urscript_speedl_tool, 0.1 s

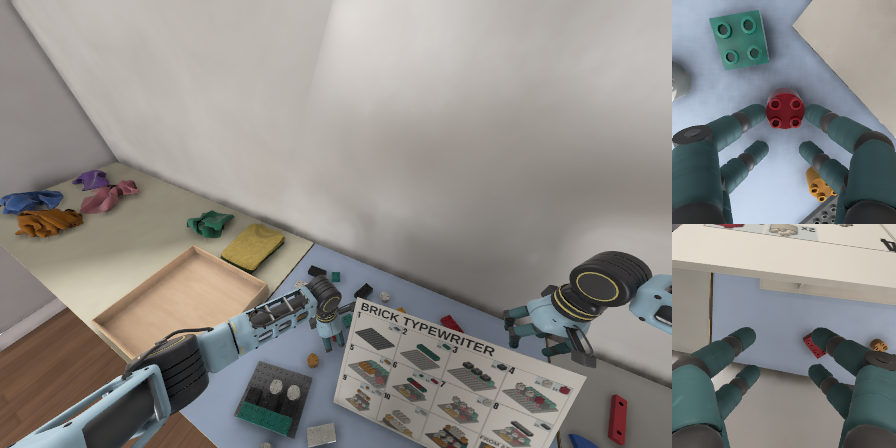R 410 517 208, 0 100 0, -97 0 25, 45, tips 19 -31 131, 19 30 131, -19 30 131, -19 -30 131. L -18 716 295, 6 100 -3, 34 -5 -94, 31, tips 19 24 131, 19 -23 130, -19 -22 130, -19 22 130. Base. Camera 738, 0 67 74, 100 0 0

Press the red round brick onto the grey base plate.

speedl(in_tool([0.000, 0.000, 0.000, 0.00, 0.00, 0.00]), a=5) # right
rq_move(152) # right
set_thumb([0.000, 0.000, 0.000]) # right
set_index([0.000, 0.000, 0.000]) # right
set_middle([0.000, 0.000, 0.000]) # right
set_ring([0.000, 0.000, 0.000]) # right
speedl(in_tool([0.000, 0.000, 0.000, 0.00, 0.00, 0.00]), a=5) # left
rq_move(186) # left
set_thumb([0.000, -0.075, -0.019]) # left
set_index([0.000, 0.105, -0.029]) # left
set_middle([0.000, 0.108, -0.029]) # left
set_ring([0.000, -0.108, -0.029]) # left
set_base([0.000, 0.000, 0.00])
